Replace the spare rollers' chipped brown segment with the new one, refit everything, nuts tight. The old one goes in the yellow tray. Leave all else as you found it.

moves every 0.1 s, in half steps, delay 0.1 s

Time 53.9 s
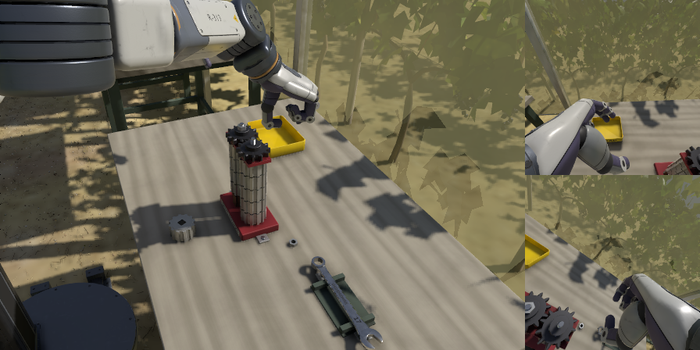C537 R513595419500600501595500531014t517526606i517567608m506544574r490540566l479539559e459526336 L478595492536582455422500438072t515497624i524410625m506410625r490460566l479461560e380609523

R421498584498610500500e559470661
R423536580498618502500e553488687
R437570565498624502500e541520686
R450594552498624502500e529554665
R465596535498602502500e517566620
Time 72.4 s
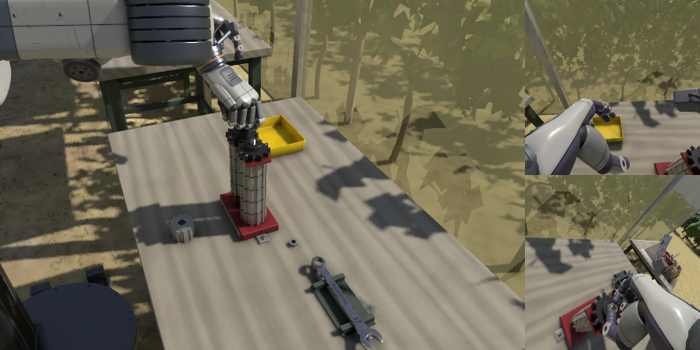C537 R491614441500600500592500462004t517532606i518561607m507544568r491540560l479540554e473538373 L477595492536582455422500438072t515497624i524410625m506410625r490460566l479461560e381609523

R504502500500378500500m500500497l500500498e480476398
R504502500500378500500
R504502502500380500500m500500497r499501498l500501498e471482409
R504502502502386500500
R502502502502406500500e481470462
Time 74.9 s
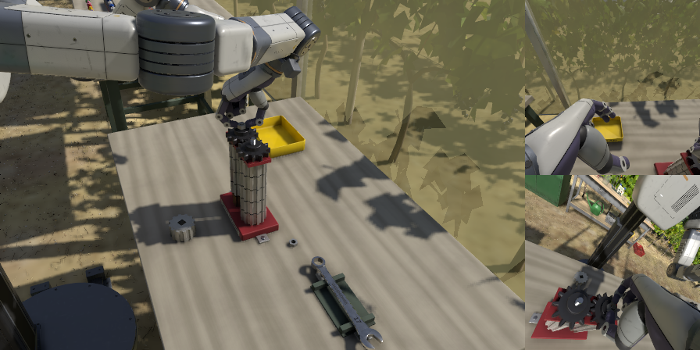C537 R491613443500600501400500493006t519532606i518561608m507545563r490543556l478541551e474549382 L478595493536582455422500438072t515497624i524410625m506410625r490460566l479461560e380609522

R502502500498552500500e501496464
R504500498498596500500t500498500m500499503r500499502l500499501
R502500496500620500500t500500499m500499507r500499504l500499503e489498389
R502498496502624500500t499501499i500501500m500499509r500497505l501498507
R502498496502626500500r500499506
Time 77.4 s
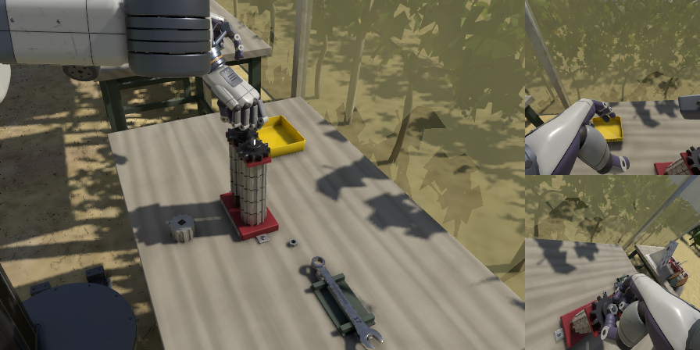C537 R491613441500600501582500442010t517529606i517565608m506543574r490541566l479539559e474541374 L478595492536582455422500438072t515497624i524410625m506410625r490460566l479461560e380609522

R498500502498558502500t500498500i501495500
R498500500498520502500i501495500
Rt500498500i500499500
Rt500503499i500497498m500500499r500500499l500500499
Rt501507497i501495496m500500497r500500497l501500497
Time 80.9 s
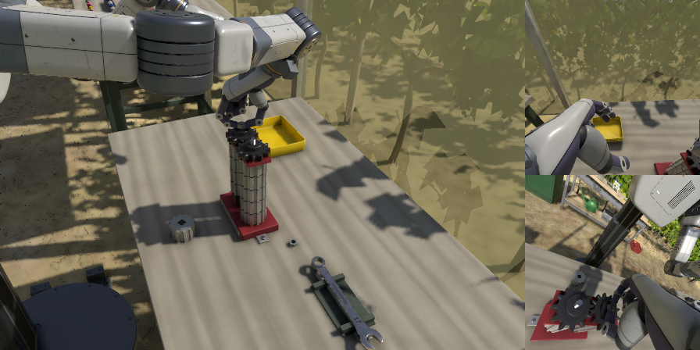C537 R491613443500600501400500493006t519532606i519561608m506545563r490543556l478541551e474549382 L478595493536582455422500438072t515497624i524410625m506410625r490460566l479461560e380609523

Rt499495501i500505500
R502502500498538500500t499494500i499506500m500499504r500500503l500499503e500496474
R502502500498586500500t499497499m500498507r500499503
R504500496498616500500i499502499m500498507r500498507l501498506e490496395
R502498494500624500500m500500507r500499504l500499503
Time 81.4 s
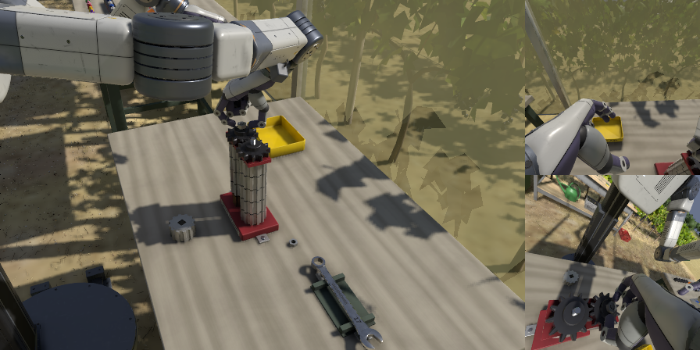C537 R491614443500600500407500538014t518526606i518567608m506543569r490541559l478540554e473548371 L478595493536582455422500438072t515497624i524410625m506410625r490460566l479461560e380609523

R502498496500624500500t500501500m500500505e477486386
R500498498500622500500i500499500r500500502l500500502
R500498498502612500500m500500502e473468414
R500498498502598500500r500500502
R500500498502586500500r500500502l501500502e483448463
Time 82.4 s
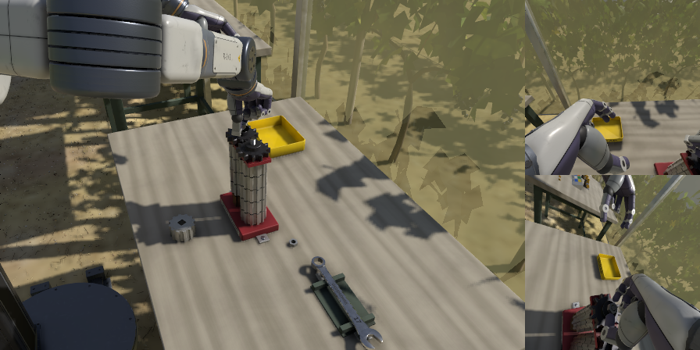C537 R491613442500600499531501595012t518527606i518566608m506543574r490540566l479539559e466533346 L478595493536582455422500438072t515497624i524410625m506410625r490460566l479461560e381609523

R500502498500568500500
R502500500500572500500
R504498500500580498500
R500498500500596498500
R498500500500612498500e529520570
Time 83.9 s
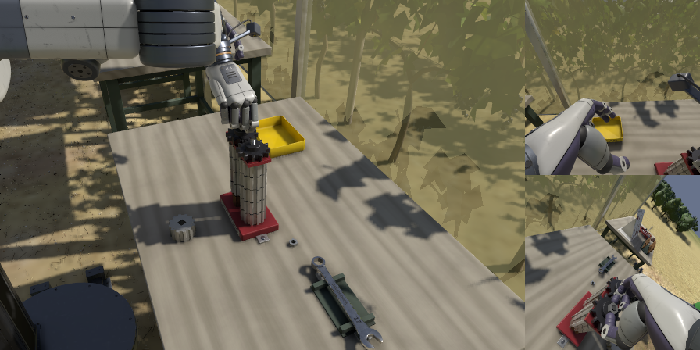C537 R490613441500600500556500417008t518529606i518560609m506543574r490540566l479539559e474542384 L478595493536582455422500438072t515497624i524410625m506410625r490460566l479461560e380608523

Rt501507497i501494496r500500497
R500500502500496500500m500500497l501500497
R502500500500462500500t500507498i501492497m500500497r500500497e500480480
R502500500500418500500m500500497r500500497l501501498 Le500502502
R504500500500388500500m500500497l500500498
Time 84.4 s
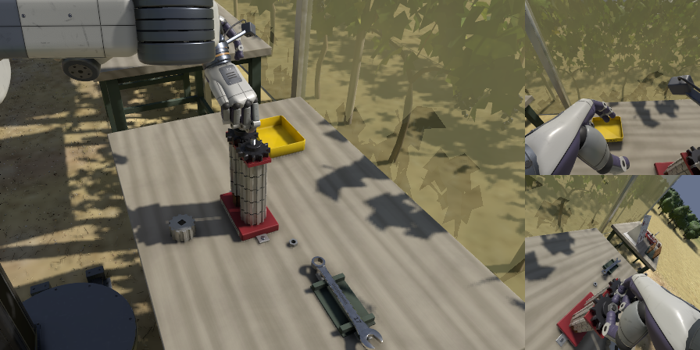C537 R490613441500600500568500427004t518532606i518560608m506544570r490540562l479539556e474541383 L477595493536582455422500438072t515497624i524410625m506410625r490460566l479461560e380609523

R504500500500378500500m500500497r500500497l500500498
R502502500500378500500t501506497m500500497l500500498e484478396
R504502500500378500500
R504502500500378500500m500500497r500501498l500501498e472484401
R502502500500378500500
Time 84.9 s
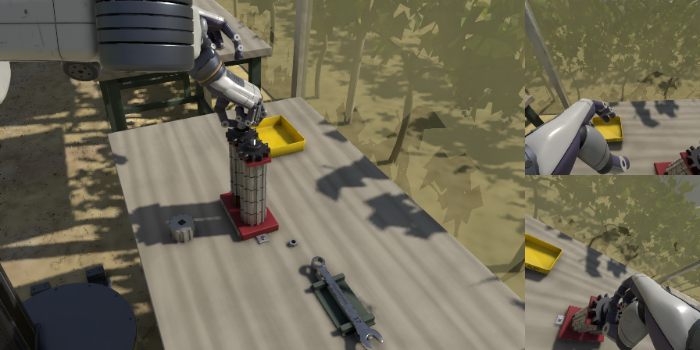C537 R491613442500600500598501521004t517532606i518560608m506544566r490540559l479540553e471534361 L477595492536582455422500438072t515497624i524410625m506410625r490460566l479461560e380609523

R502502500500394500500e475480438
R502502502502414500500m500501499r499501499l500501499e484466473
R502502502502426502500
R500502502500434502500
R502502502500444500500m500501499r500501499
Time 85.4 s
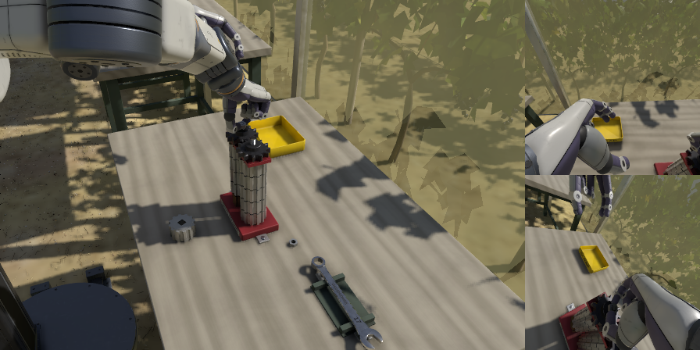C537 R491613442500600499552501586005t518532606i518560608m506544563r490541557l478541551e466527349 L478595492536582455422500438072t515497624i524410625m506410625r490460566l479461560e380608523

R502502502500450498500e500504498
R502502502500452498500e501544482
R502502502500452500500
R502502502500448502500e503578484
R502502504500432502500e506594494
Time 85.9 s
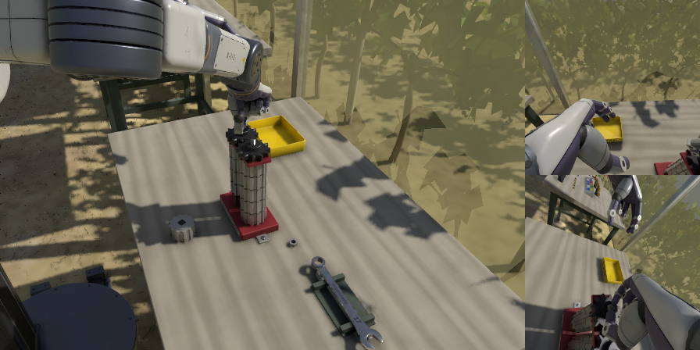C537 R491613442501600499511500599005t518532606i518560608m506545562r490542556l478542551e466530348 L477595492536582455422500438072t515497624i524410625m506410625r490460566l479461560e380609523

R502502502500418500500
R500502502500404500500
R500502504500390500500
R500502504500380502500
R500502502500376502500
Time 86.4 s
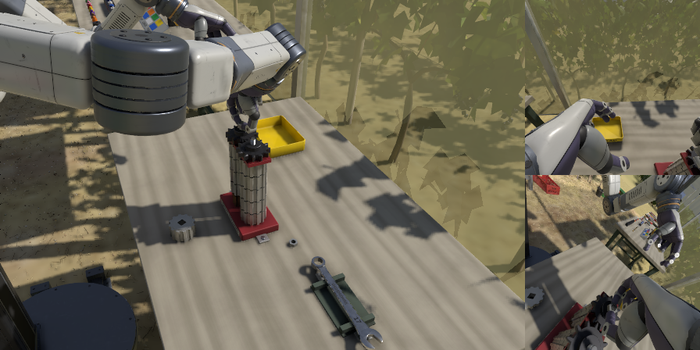C537 R491613442501600500430501572005t519532606i518560608m506545562r490542556l478542551e471548359 L477595492536582455422500438072t515497624i524410625m506410625r490460566l479461560e380608523

R498502502498376502500e519508616
R498502502498376502500e514490622
R498502502498400502500t499503498i501496498
R500500500498444500500t500500501i500499500
R500502500498478500500t500498500i500502500
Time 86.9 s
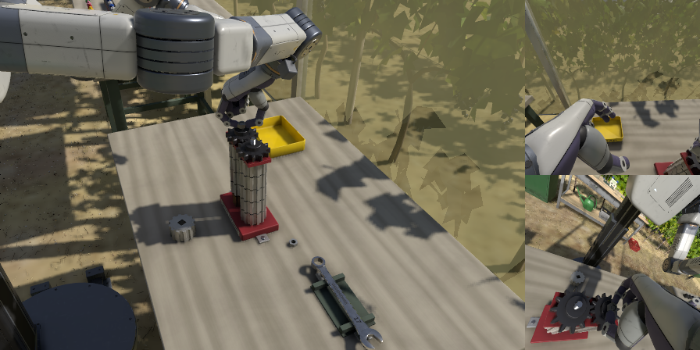C537 R491613443500600501400500496005t519532606i518560608m506545562r490542556l478542551e474548380 L477595493536582455422500438072t515497624i524410625m506410625r490460566l479461560e380609523

Rt500495501i500504500
R502502500498524500500t499494500i499506500m500499503r500499502l500499501
R502500500498572500500i499505500m500499506l500499504e499500442
R502500496500608500500t499499500m500500507r500499506l500499503
R502498494500622500500m500500506r500499504l501499505e485492384
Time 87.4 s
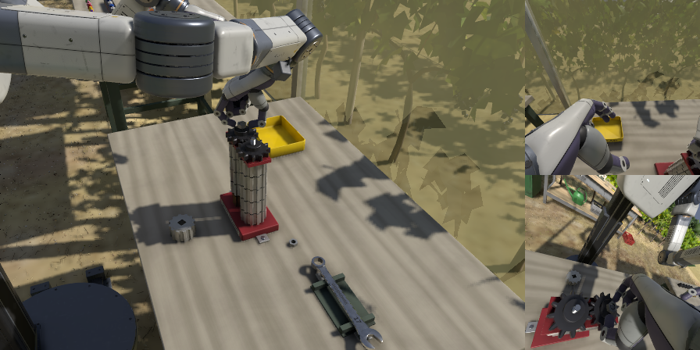C537 R491614443501600500402501521014t518526607i517567608m506544566r490541558l478541553e474548378 L478595493536582455422500438072t515497624i524410625m506410625r490460566l479461560e380609523

R502498496500624500500m500500505l501499504
R502498498500624500500t499501499m500499504r500500502l501499504e473478391
R500500500502616500500m500499503r500500502
R500498500502602500500r500500502e475458430 Le500498500
R500498498502590500500m500500501r500500502l500500501
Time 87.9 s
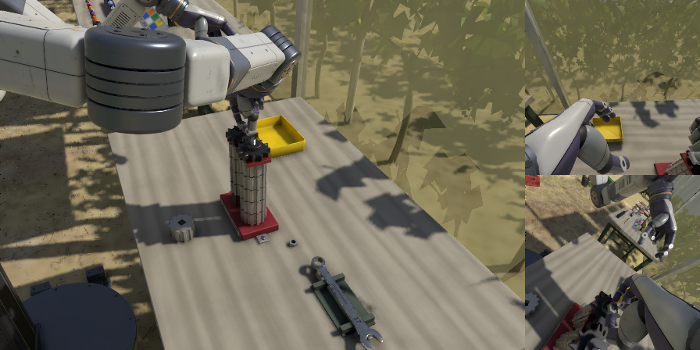C537 R491614442500600499467501594013t517527606i517567608m506543573r490540564l479539559e469545352 L478595493536582455422500438072t515497624i524410625m506410625r490460566l479461560e380608523

R502498498502580500500r500500502e488442477
R500500498502568500500
R498498500500560500500e494460496
R498500500500558500500e496486496
R498500498500562500500
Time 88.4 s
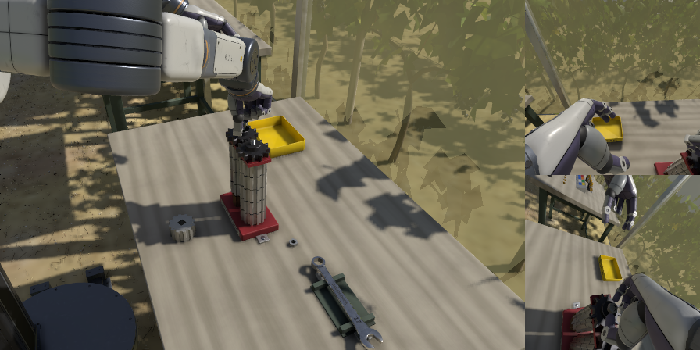C537 R491613442500600499527501596013t517527606i517567608m506543574r490540566l479539560e466533346 L478595493536582455422500438072t515497624i524410625m506410625r490460566l479461560e380609523

R500500498500566500500
R502498500500570500500
R502500500500576498500
R500500500500590498500
R500500500500606500500e525520560
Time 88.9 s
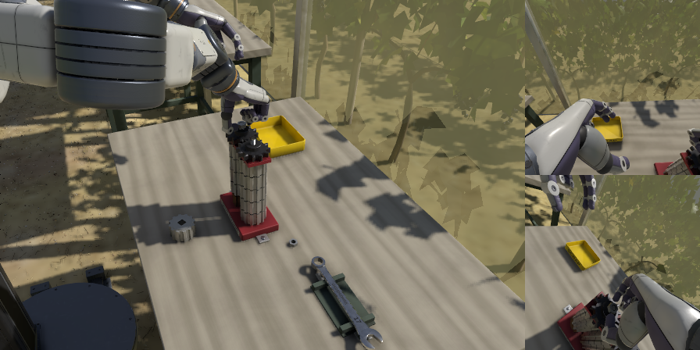C537 R491613441500600499577501564013t517527606i517567608m506543574r490540566l479539560e466536347 L478595492536582455422500438072t515497624i524410625m506410625r490460566l479461560e380609523

R498500500500616500500
R498500500500620500500e530512603
R498500502498624500500
R498500502498622500500t501504500i501495499e519520612
R496502502498624502500
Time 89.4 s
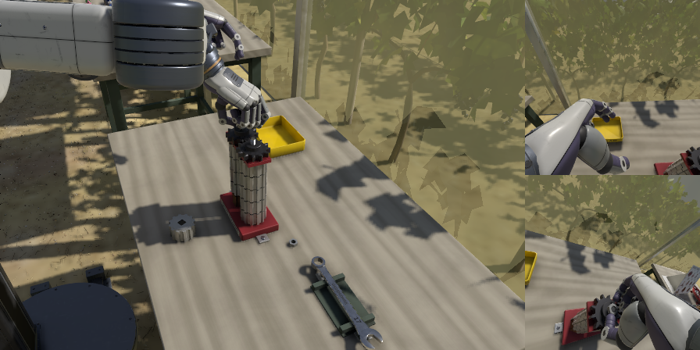C537 R491613441500600501595500470013t517527606i517567608m506543574r490540566l479539560e473541366 L478595493536582455422500438072t515497624i524410625m506410625r490460566l479461560e380608523

R496502502498618502500i501495500e507502595
R496502500498582502500t500498500i501495500e503488566
R498498500498536500500t500498500i500499500
Rt500501499i500497498m500500499r500500499l500500499
R498500500t500506498i500495497m500500497r500500497l500500497
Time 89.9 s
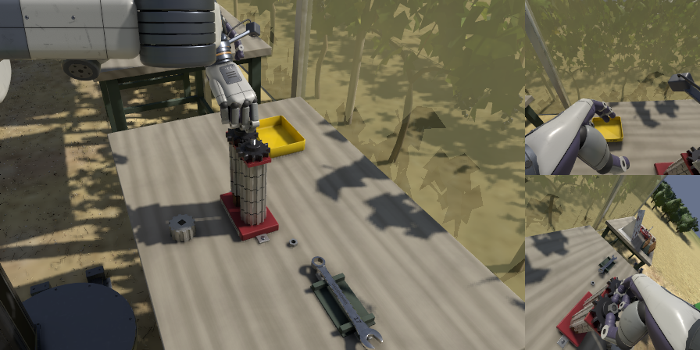C537 R490613441500600500556500417009t518529606i518562608m506543574r490540566l479539560e474542384 L478595493536582455422500438072t515497624i524410625m506410625r490460566l479461560e380608523

Rt500507498i501494497l501500497
Rt500505498m500500497r500500497
Rt500507498i501493497m500500497r500500497l501501498
R502500502t501507498m500500497l501500498
Ri501492497m500500497r500500497l500500498
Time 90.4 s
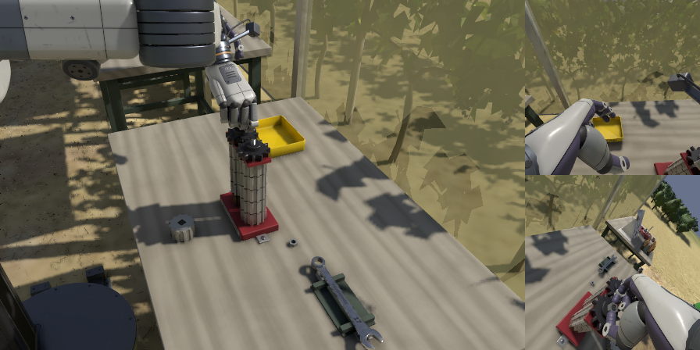C537 R490613441500600500556500417005t517532606i518561607m506544569r490540561l479540556e474542384 L478595492536582455422500438072t515497624i524410625m506410625r490460566l479461560e380608523

R502502502m500500497r500500497l500500498
Rm500500497l500500498
hold
Rm500500497r500501498l500501498
R502502502500480500500
R504502502500436500500e499476466
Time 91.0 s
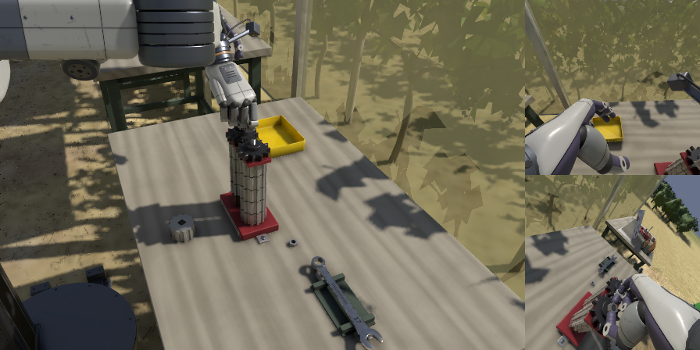C537 R490613442500600500556500417004t517532606i518561608m506544565r490540558l479540553e474542384 L477595492536582455422500438072t515497624i524410625m506410625r490460566l479461560e380608523

R504502500500398500500t502506497m500502499r499502499l500501499 Le500502500
R504502500500380500500
R504500500500376500500
R502500502500376500500
R504500502500378500500e474486398
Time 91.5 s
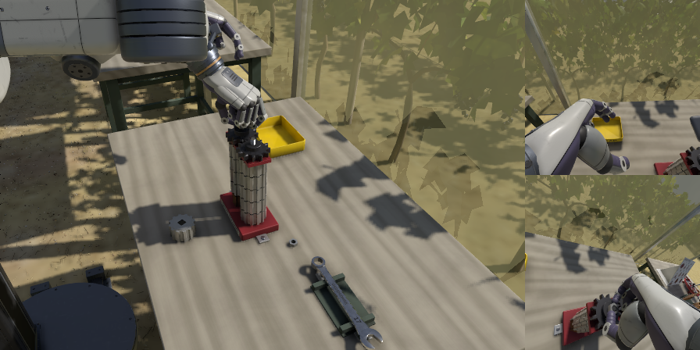C537 R491613441500600500600500492005t518532606i518560608m506545563r490542556l478541551e472535363 L477595492536582455422500438072t515497624i524410625m506410625r490460566l479461560e380609523

R504500502500378500500
R502500502500386500500e472480426
R502502502500406500500e481470462
R502502504502422502500
R500502504500430502500
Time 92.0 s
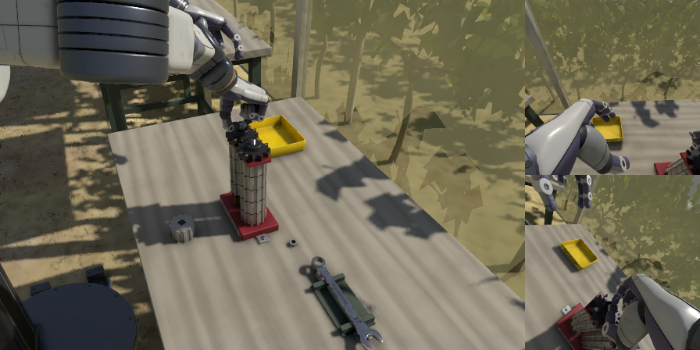C537 R491613442500600499566500575005t519532606i518560607m506546563r490542556l478541551e466529349 L477595492536582455422500438072t515497624i524410625m506410625r490460566l479461560e380608523

R502500502500438500500
R502500502500446500500e500490504
R502500502500450500500e501526490
R502500504500450500500e502558480
R502500504500448500500
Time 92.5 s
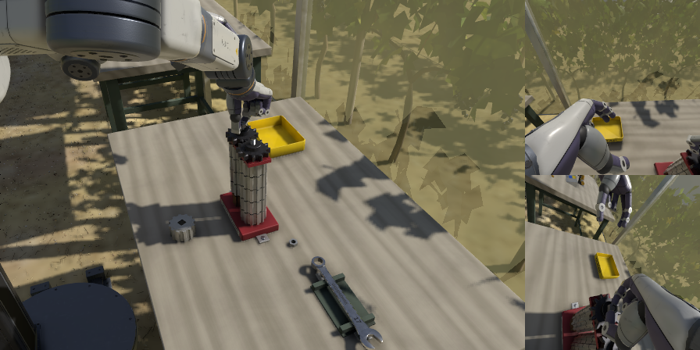C537 R491613442500600499522501597005t519532606i518560607m506546563r490542556l478541551e466530348 L477595492536582455422500438072t515497624i524410625m506410625r490460566l479461560e380609523

R502500504500436500500e505586492
R500500504500422500500e507592511 Le500500500
R500500502500408502500
R500502504500394502500
R500502504500382500500e530528597
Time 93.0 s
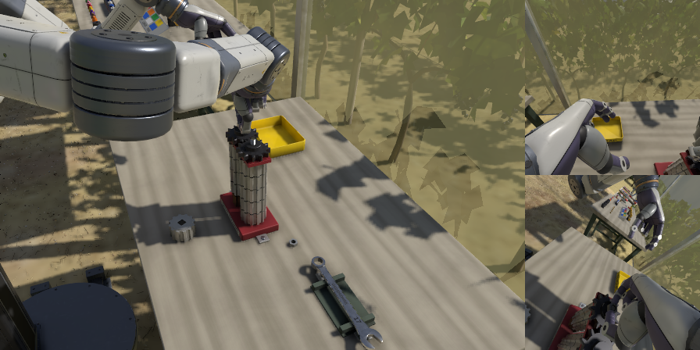C537 R491613442501600500469500595005t519532606i518560608m506546563r490542556l478541551e468545350 L477595492536582455422500438072t515497624i524410625m506410625r490460566l479461560e380609523

R498500504500378500500t498507496r500501500
R498500502498378500500e523508616
R498502502498376502500e516496622
R498500502498390502500
R498496502496432500500
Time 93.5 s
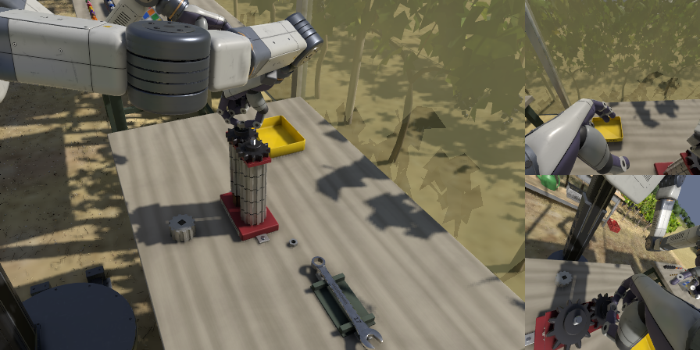C537 R491613443500600502401500513004t518533605i518560608m506546563r490543556l478541551e474549379 L478595492536582455422500438072t515497624i524410625m506410625r490460566l479461560e380609523

R500494502496472500500
R500494500
R500494500
hold
R502496502
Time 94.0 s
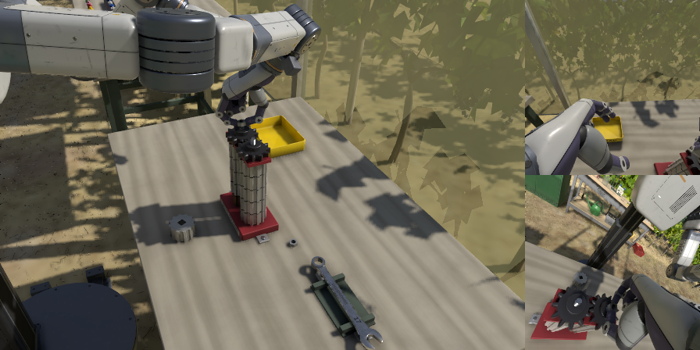C537 R491612443500600501400500493004t518533605i518560608m506546563r490543556l478541551e474548382 L478595492536582455422500438072t515497624i524410625m506410625r490460566l479461560e380609523

R502494500t500505498
R500492500e500486500
R500490500e502488502
R500490500
R500486500
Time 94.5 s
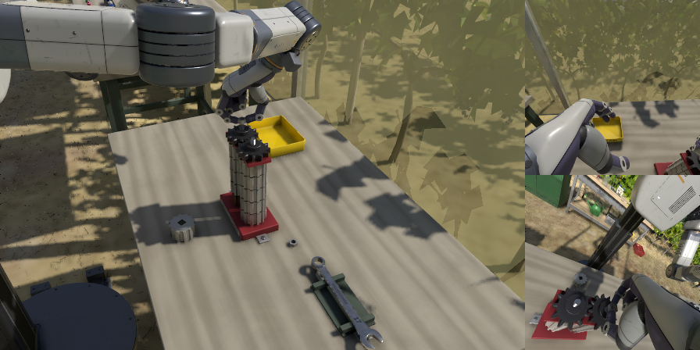C537 R491611443500600500400500493004t518533606i518560608m506546563r490543556l478541551e474546382 L478595493536582455422500438072t515497624i524410625m506410625r490460566l479461560e380609523

R500484500
R500490498
hold
R500500500
hold
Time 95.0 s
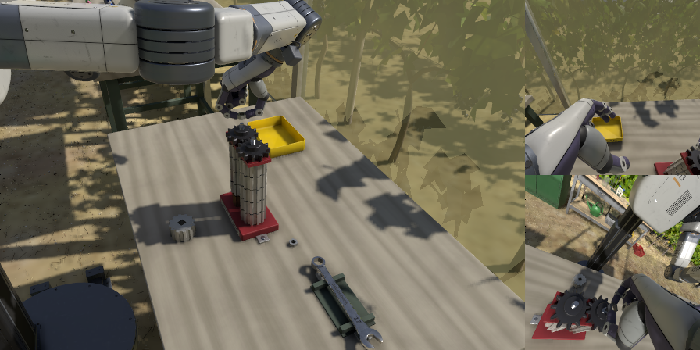C537 R491608443500600500400500493004t518533606i518560608m506546563r490543556l478541551e474546382 L478595493536582455422500438072t515497624i524410625m506410625r490460566l479461560e380609523

R500500500
R516488497500510500500
R537474495500522500500
R571468490500544500500
R602472482500566500500
R616496475500584500500e499504508
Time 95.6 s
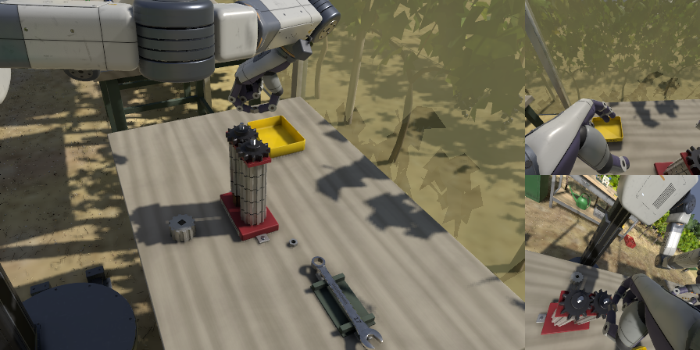C537 R500603442500600500401500514004t518533606i518560608m506546563r490543556l478541551e474545382 L477595493536582455422500438072t515497624i524410625m506410625r490460566l479461560e380609523

R613530469500594498500
R593570463500596498500
R569598461500590498500
R549616460500584498500e491554435
R539620463500580498500e487552435
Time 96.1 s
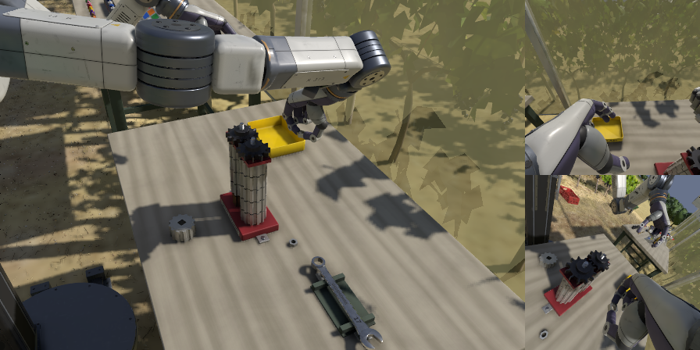C537 R524619433500600500444500583004t518533606i518560608m506546563r490543556l478541551e473554376 L478595492536582455422500438072t515497624i524410625m506410625r490460566l479461560e380608523

R535622463500578498500i502492495e486552443
R535622465500578498500e484554455
R535624463500578498500e483556467
R535624465500576498500e478558480
R531618466500570498500e480560496
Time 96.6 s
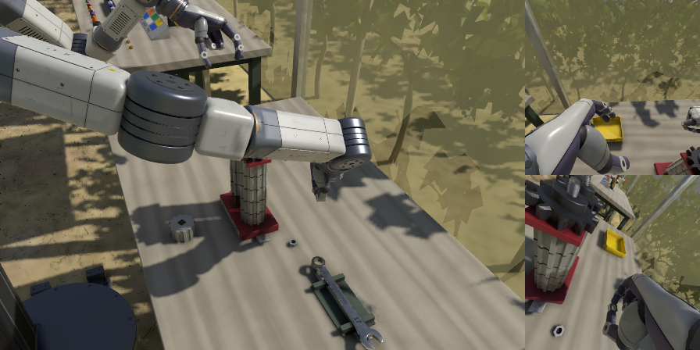C537 R533649424499600499507501600004t518533606i519560608m506546563r490543556l478541551e469567367 L478595492536582455422500438072t515497624i524410625m506410625r490460566l479461560e380609523

R526614472500560498500e481562517
R517592483500538498500e481556533
R506566494500516498500e485546543
R502538502500504498500
hold
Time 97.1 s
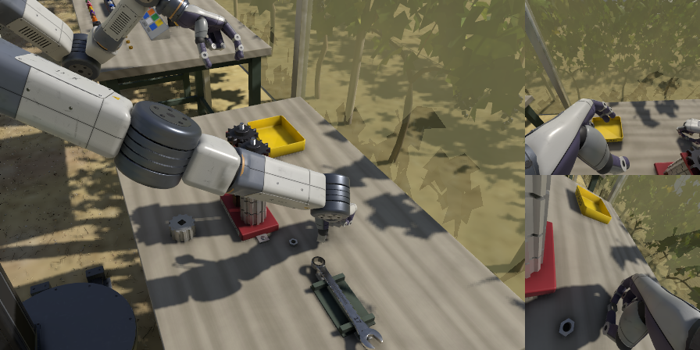C537 R537669420500600500536500593004t518533606i519560608m506546563r490543556l478541551e465580375 L478595493536582455422500438072t515497624i524410625m506410625r490460566l479461560e380608523

R498504500
hold
hold
Rt500503499i501495498
R500500500t500501500i500499500
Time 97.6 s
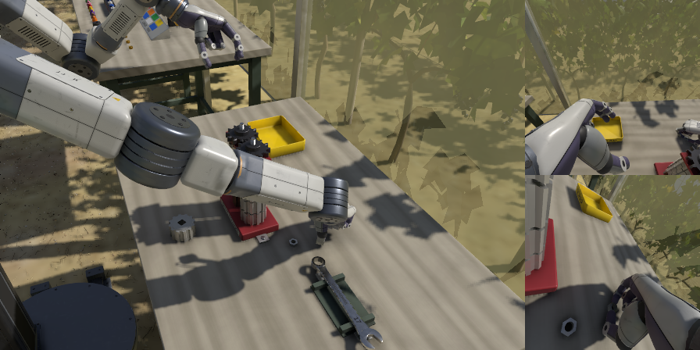C537 R537669420500600500536500593005t518533606i519560607m506546563r490543556l478541551e465580375 L478595492536582455422500438072t515497624i524410625m506410625r490460566l479461560e380609523

R500498500t500498500i500501500
Rt500496501i499504500
Rt499493499i499507499m500500501r500500501l500500501
R502496500t500493500i499507500m500499505r500498503l500500503
R502482502t500497500i499504500m500498507r500497504l500499503
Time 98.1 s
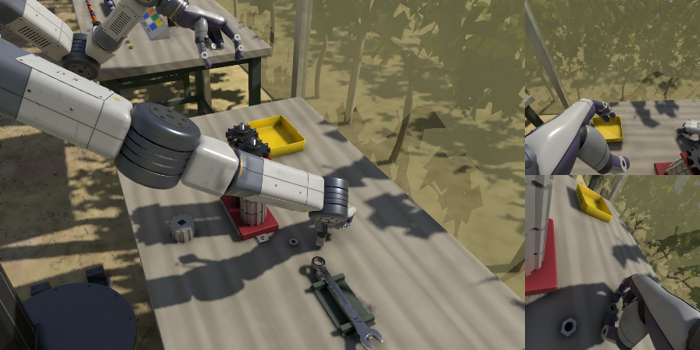C537 R537669420500600500536500593013t517527606i518566607m506545563r490543557l478541551e465580374 L478595492536582455422500438072t515497624i524410625m506410625r490460566l479461560e380609523

R500466500m500498507r500498507l501498505
R498460500t500501500m500500506l500499503
R498462500m500500505r500500504l500500503
R498478500r500500502l500500502
Rr500500502
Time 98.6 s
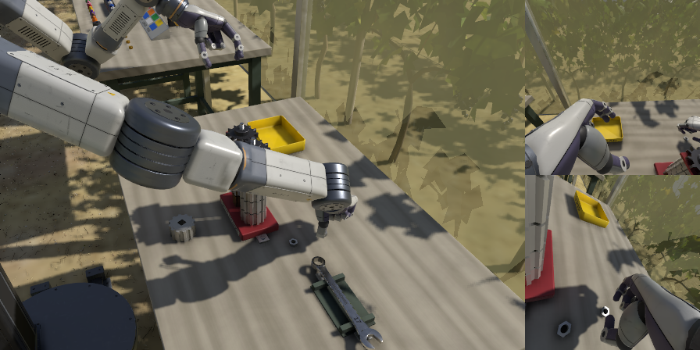C537 R537661420500600500536500593015t517526606i517568607m506544573r490540564l478540557e467574367 L478595492536582455422500438072t515497624i524410625m506410625r490460566l479461560e380609523

R500500500
Rl501500501
hold
hold
Rl500499501
R500500500
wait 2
Rt500499501i500501502
Rt500494509i498508511
Rt500481517i497522517
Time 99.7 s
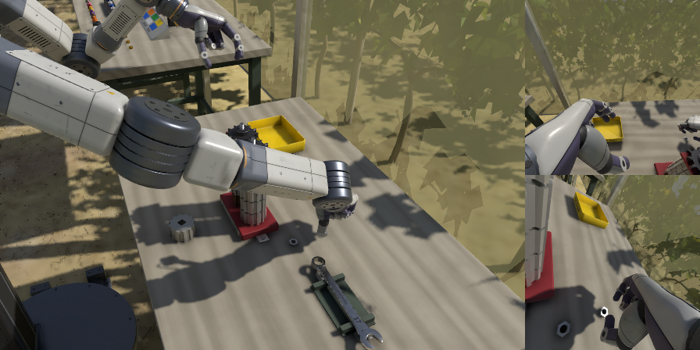C537 R537661420500600500536500593015t517525607i517569609m506544574r490540566l478539560e467573366 L478595492536582455422500438072t515497624i524410625m506410625r490460566l479461560e380609523

Rt500471516i498530513
Rt499471508i500524505
Rt499479501
Rt498490499i501507499
Rt498496499
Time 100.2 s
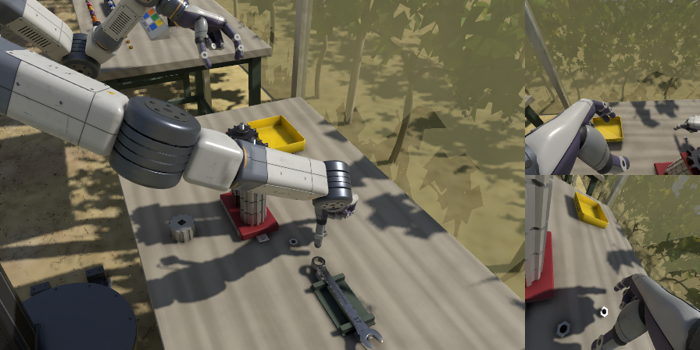C537 R537661420500600500536500593070t516489623i515604624m506544574r490540566l478539560e467573366 L478595492536582455422500438072t515497624i524410625m506410625r490460566l479461560e380609523

hold
Ri500501500
R500492500t500511501i500488502
R496466502500504500500t500516501i500483502
R492432503500508500500t500515501
R485400507500510500500t500504500i500497500e511412439
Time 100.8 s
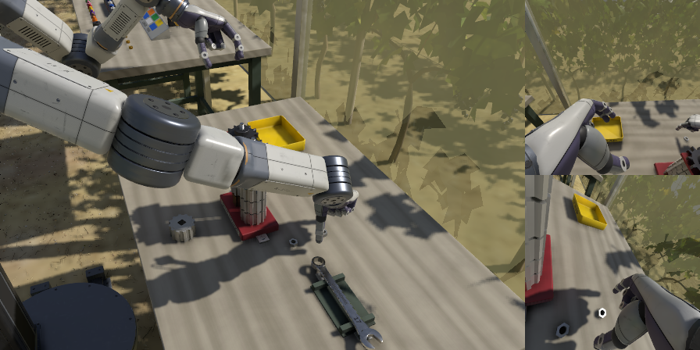C537 R536655420500600500538500592049t515502624i515590626m506544574r490540566l478539560e467568361 L478595493536582455422500438072t515497624i524410625m506410625r490460566l479461560e380609523

R481380509500512500500t500510500i500491500m500500498r500500498l501501498e509394442
R479370508500514500500t500505500i500497500m499500500r500500499l501500500e502388448
R479370510500514502500t500510500i500492500m500500498r500500498l500500499e495394457
R481370511500514502500t500497500i500504500m500500501r500500501l500500501e491404465 Le502500500
R479372510500512502500e486410471
